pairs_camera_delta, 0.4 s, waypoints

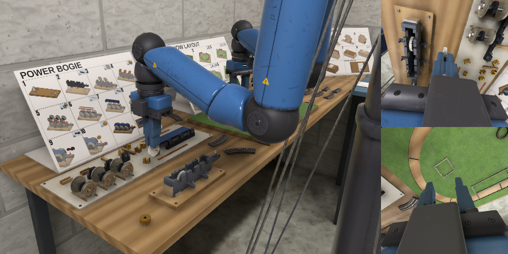R 180 -127 1232, 0 93 37, 88 -18 44, 40. L -94 34 821, -1 93 37, -79 -24 57, 5. Base. Camera 460, 0 -93 -37

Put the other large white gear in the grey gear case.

R: position x=+0 y=+0 z=+0 | L: position x=+89 y=+0 z=+5 rotation rx=+0.1 ry=-0.2 rz=-0.5 grip=-5 | base forward=+0 left=+0 turn_left=+0.0
